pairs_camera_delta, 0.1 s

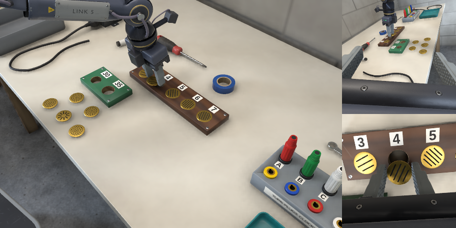R -43 -101 860, 17 58 79, 67 53 -53, 39. L -586 -315 865, 91 34 -25, -41 83 -37, 110. Camera 1398, -2 -69 -72

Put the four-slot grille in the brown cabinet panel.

R: position x=+11 y=+0 z=+14 rotation rx=-1.4 ry=-1.2 rz=+1.3 grip=-9 | L: position x=+0 y=+0 z=+0 rotation rx=+0.1 ry=+0.1 rz=+0.0
